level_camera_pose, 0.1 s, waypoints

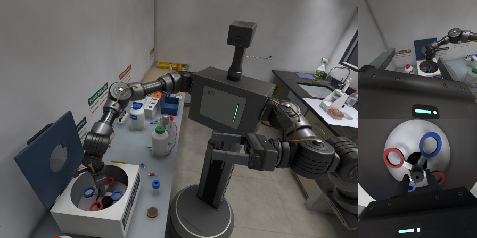R -311 774 534, 0 100 0, -57 0 82, 43. L 116 296 338, -98 7 20, 21 32 92, 110. Base. Camera 940, 4 56 83, 100 -7 0
R422694384500600500443500582043 L529574335402507520521532592110 B500500500

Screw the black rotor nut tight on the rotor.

R422694383500600500409500542043
